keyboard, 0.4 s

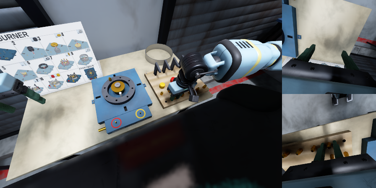R 178 429 247, 0 100 -1, -93 0 -37, 26. L -414 307 147, 0 100 0, -93 0 -37, 87. Base. Head -22 58. Camera 444, 0 85 53, 100 0 0

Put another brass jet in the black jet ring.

R> x26
